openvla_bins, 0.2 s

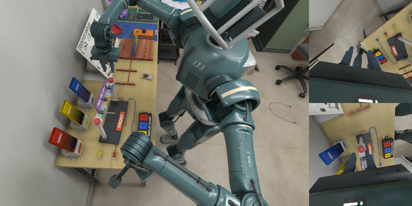R -222 -164 846, -6 55 83, 99 12 0, 28. L -51 220 584, -4 55 83, -58 -69 43, 42. Base. Camera 906, 6 -54 -84

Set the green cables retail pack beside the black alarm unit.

135 101 161 128 127 127 64 128 128 128 128 128 128 97 128 128 128
